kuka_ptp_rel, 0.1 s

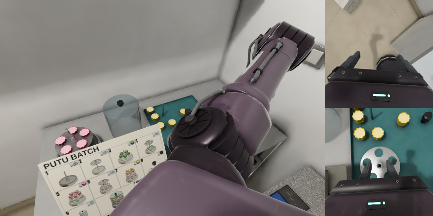R joints 53 114 -129 116 14 -26 -69, 185 -564 76, 39 -36 -85, -68 -73 0, 42. L joints 22 2 15 76 -54 -93 39, 557 264 84, 10 0 -99, 0 -100 0, 110. Torso joints 855. Base. Head -66 45. Camera 86 -77 749, 28 -65 -70, -92 -40 0

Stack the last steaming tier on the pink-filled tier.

R: PTP_REL {A1 -1.76, A2 -1.80, A3 0.28, A4 -0.89, A5 1.49, A6 -0.34, A7 0.96}
L: PTP_REL {A1 0.05, A2 -0.07, A3 0.09, A4 0.04, A5 -0.03, A6 -0.13, A7 -0.04}
